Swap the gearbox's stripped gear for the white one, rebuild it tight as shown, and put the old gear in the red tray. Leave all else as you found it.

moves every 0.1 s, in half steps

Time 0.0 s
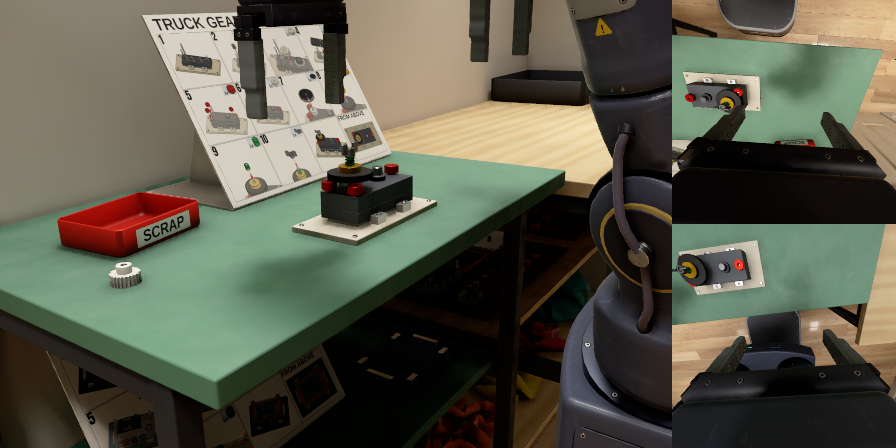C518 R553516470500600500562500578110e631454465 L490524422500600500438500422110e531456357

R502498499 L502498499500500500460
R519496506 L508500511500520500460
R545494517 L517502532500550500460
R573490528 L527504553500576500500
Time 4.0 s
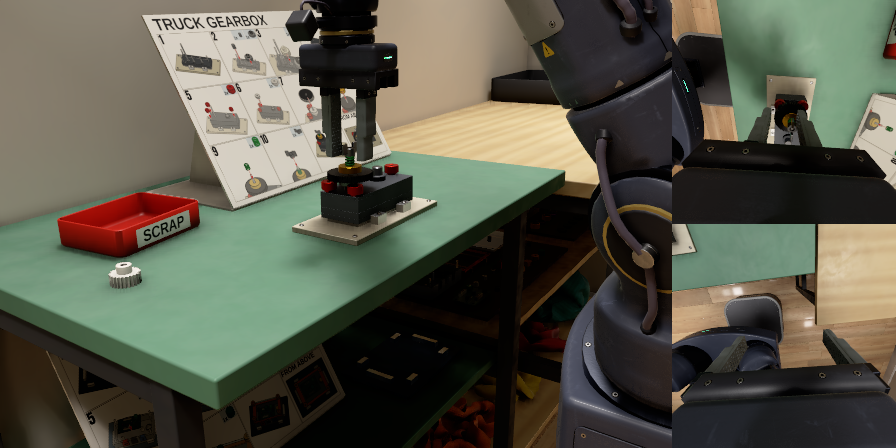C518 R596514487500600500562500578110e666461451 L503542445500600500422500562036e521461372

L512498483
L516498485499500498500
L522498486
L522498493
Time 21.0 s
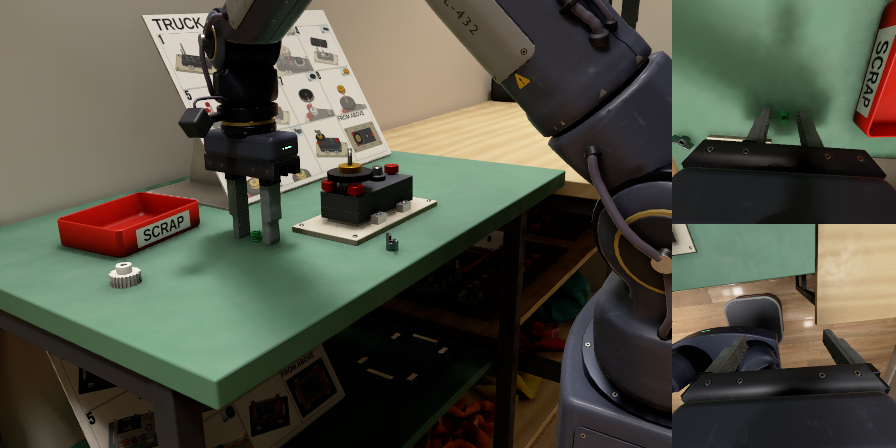C518 R596514487500600500562500578110e666461451 L474565440500600499420500560038e507472378

L500476500
L506454501
L517432502
L532422509
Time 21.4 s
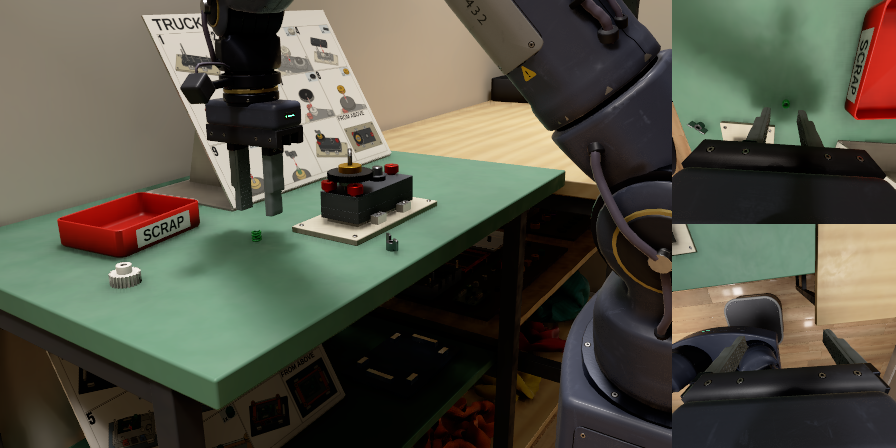C518 R596514487500600500562500578110e666461451 L476554441500600500420500560038e510469376

L548422517
L559432523
L570440528
L579452529
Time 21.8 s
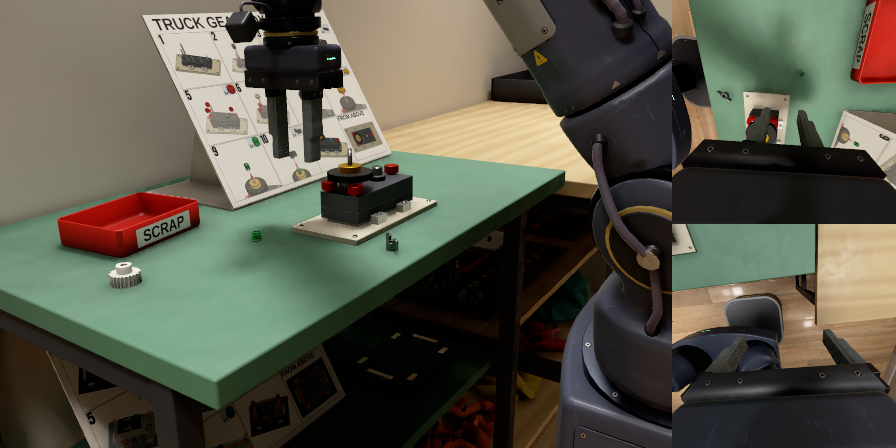C518 R596514487500600500562500578110e666461451 L489541446500600500420500560038e517464375

L581464529
L571482525
L550504517
L530524510
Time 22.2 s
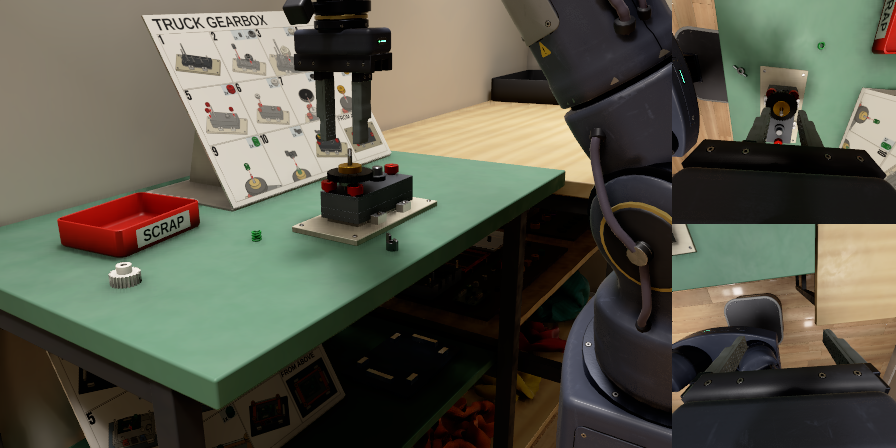C518 R596514487500600500562500578110e666461451 L503539451500600500420500560038e521462377

L512542503
L502544499
L500534497
L500518497
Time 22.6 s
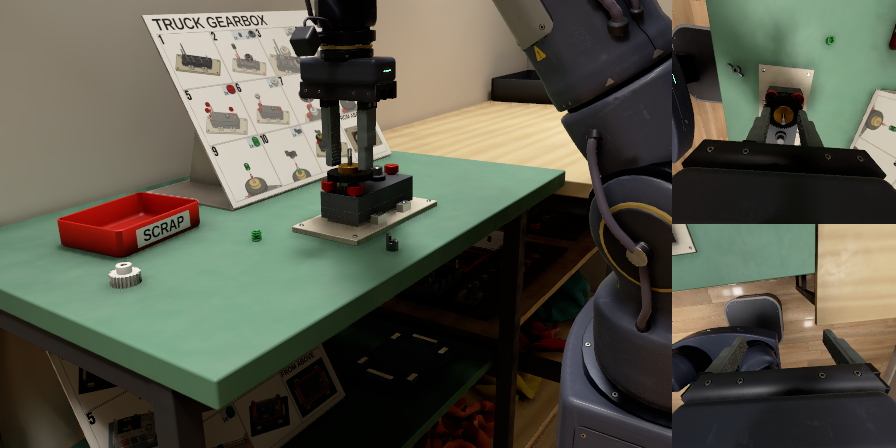C518 R596514487500600500562500578110e666461451 L503547451500600499420500560038e520463379

L502508499
hold
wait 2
L500498497500500500481
hold
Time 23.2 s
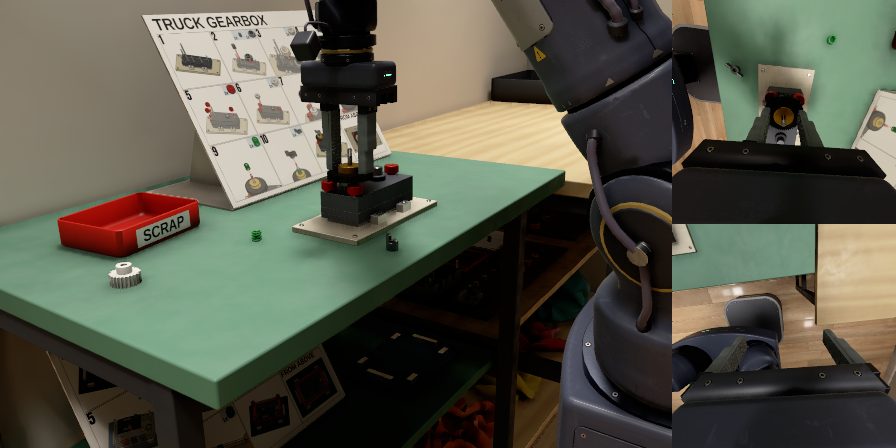C518 R596514487500600500562500578110e666461451 L503547451500600499420500560038e519463379

hold
hold
hold
hold
L502490499
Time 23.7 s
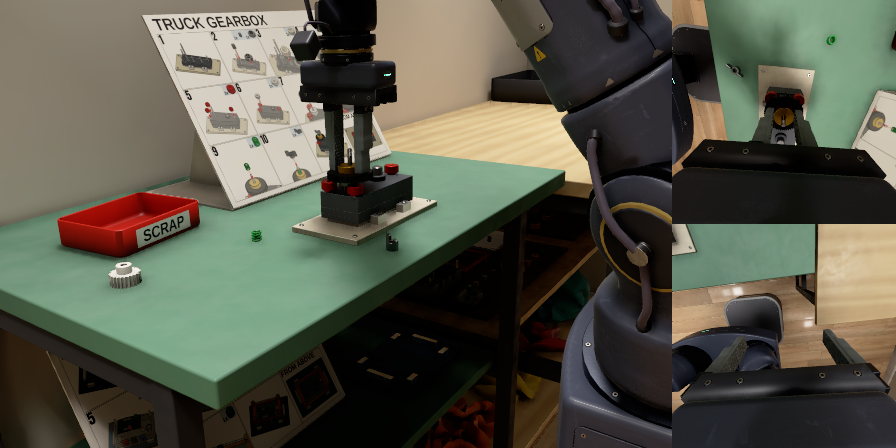C518 R596514487500600500562500578110e666461451 L503547451500600499420501560028e519463379

L502474499
L502460499
L502454499
L497456490
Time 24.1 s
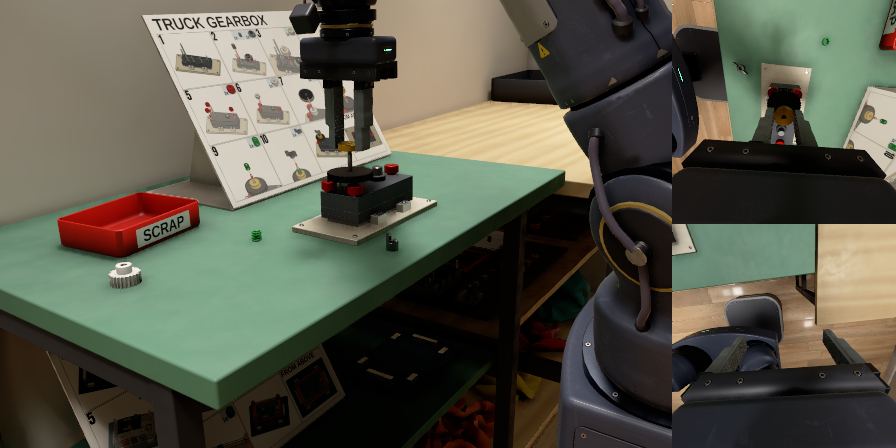C518 R596514487500600500562500578110e666461451 L503540451500600500420500560028e521462378

L494460475
L486474451
L478496424
L472520409
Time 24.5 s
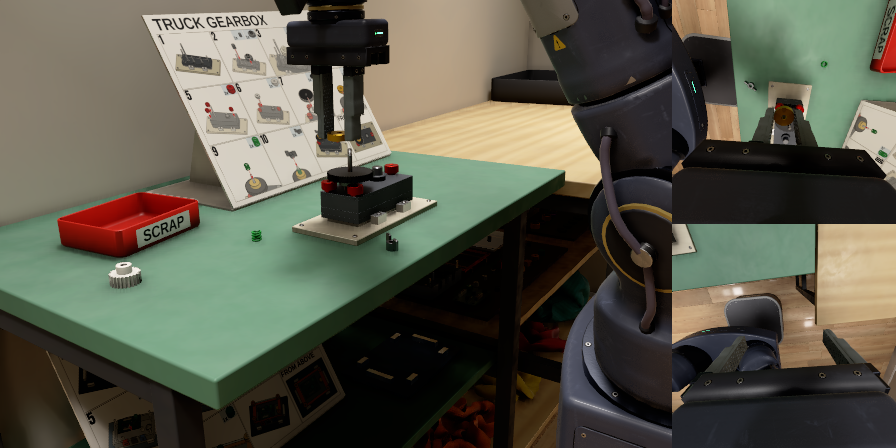C518 R596514487500600500562500578110e666461451 L500536439500600500420500560028e523460369

L472536409
L474546412
L477556415
L478566424
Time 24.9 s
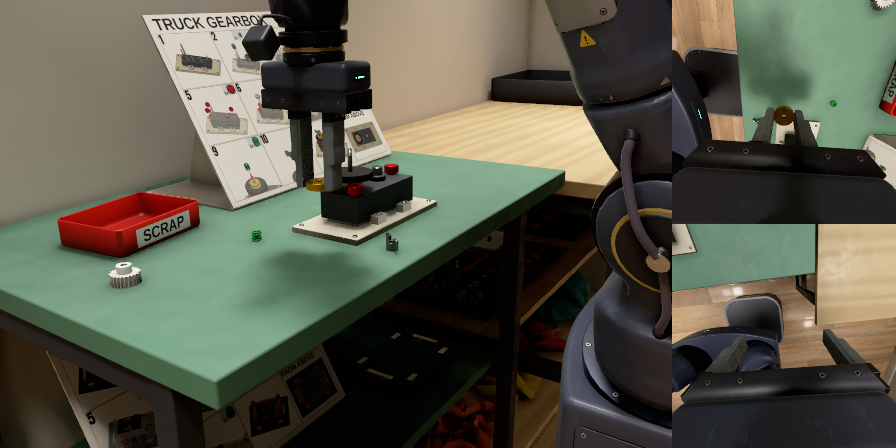C518 R596514487500600500562500578110e666461451 L494547421500600500420500560028e526458357

L481576434
L486574451
L492568469
L498550487
